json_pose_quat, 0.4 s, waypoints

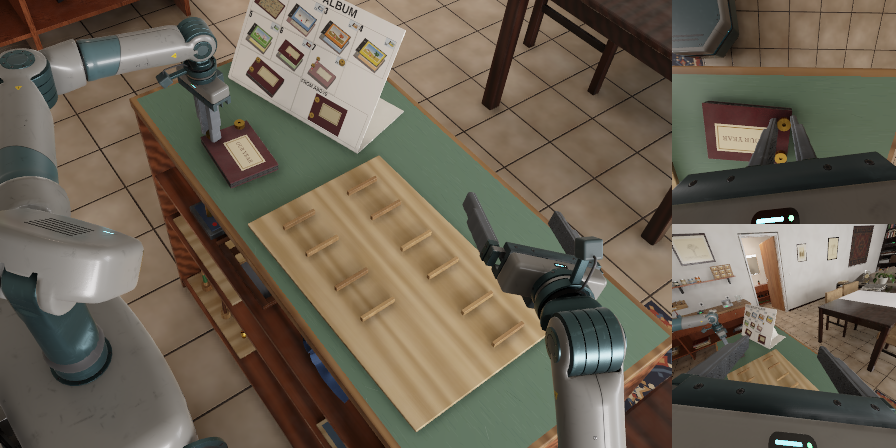R 643 -138 408, 52 80 -29, 76 -59 -28, 128. L 550 614 37, 0 0 -100, -10 99 0, 24. Camera 43 -453 1159, 40 47 -78, 79 -62 3
{"right": {"position": [0.643, -0.138, 0.408], "rotation": [0.360, -0.754, -0.274, -0.476], "gripper": 0.128}, "left": {"position": [0.550, 0.614, 0.037], "rotation": [0.001, -0.052, 0.999, 0.000], "gripper": 0.024}}

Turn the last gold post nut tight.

{"left": {"position": [0.551, 0.614, 0.037], "rotation": [0.001, -0.012, 1.000, 0.000], "gripper": 0.021}}
